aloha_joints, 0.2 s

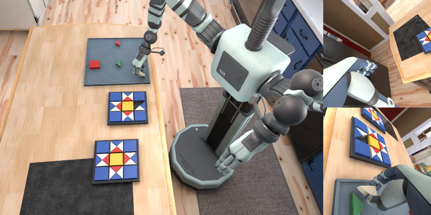R joints 143 36 -50 130 -45 8 -77, 350 -399 58, 0 0 -100, 95 30 0, 18, tips 13 23 104, 20 52 106, 5 53 105, -9 36 47. L joints 170 46 45 103 72 -25 -40, 473 279 415, 0 0 -100, -100 0 0, 81, tips 13 10 103, 18 -89 104, 3 -89 105, -11 -90 102. Torso joints 830. Base. Camera 820 349 1021, -38 -42 -82, -82 57 8
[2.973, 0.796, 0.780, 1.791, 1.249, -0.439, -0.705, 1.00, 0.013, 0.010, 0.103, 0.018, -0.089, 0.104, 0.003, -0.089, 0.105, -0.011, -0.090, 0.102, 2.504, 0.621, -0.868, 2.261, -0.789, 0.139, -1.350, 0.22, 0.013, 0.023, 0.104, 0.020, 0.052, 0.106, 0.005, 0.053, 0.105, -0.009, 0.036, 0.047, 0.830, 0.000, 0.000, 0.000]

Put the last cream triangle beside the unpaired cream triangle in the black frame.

[2.974, 0.796, 0.780, 1.792, 1.249, -0.439, -0.705, 1.00, 0.013, 0.010, 0.103, 0.018, -0.089, 0.104, 0.003, -0.089, 0.105, -0.011, -0.090, 0.102, 2.421, 0.518, -0.656, 2.206, -0.747, 0.052, -1.385, 0.04, 0.014, 0.031, 0.102, 0.019, 0.047, 0.104, 0.005, 0.050, 0.104, -0.009, 0.036, 0.047, 0.830, 0.000, 0.000, 0.000]
